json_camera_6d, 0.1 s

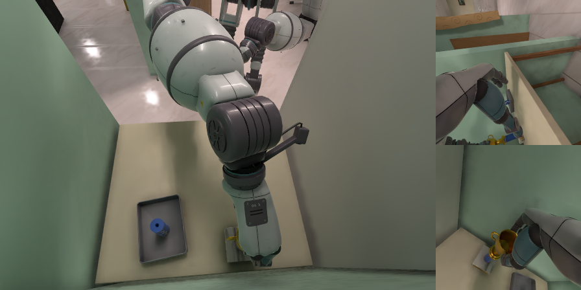R 69 180 461, -2 47 88, 14 87 -47, 36, tips 20 24 153, 21 105 155, 9 55 79. L 39 -175 816, 4 100 2, 100 -4 3, 119, tips 22 12 152, 30 -128 154, 6 -128 154. Base. Camera 723, 2 -47 -88
{"right": {"position": [0.069, 0.180, 0.461], "rotation": [0.990, -0.115, 0.080, 0.139, 0.874, -0.465], "gripper": 0.036, "thumb": [0.020, 0.024, 0.153], "index": [0.021, 0.105, 0.155], "middle": [0.009, 0.055, 0.079]}, "left": {"position": [0.039, -0.175, 0.816], "rotation": [-0.031, -0.017, 0.999, 0.999, -0.036, 0.030], "gripper": 0.119, "thumb": [0.022, 0.012, 0.152], "index": [0.030, -0.128, 0.154], "middle": [0.006, -0.128, 0.154]}, "base": [0.000, 0.000, 0.000]}

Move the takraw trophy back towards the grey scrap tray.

{"right": {"position": [0.071, 0.181, 0.464], "rotation": [0.990, -0.116, 0.080, 0.140, 0.875, -0.463], "gripper": 0.036, "thumb": [0.022, 0.025, 0.153], "index": [0.021, 0.106, 0.155], "middle": [0.009, 0.055, 0.078]}, "left": {"position": [0.039, -0.175, 0.815], "rotation": [-0.031, -0.017, 0.999, 0.999, -0.035, 0.031], "gripper": 0.119, "thumb": [0.022, 0.012, 0.153], "index": [0.030, -0.129, 0.154], "middle": [0.005, -0.129, 0.154]}, "base": [0.000, 0.000, 0.000]}
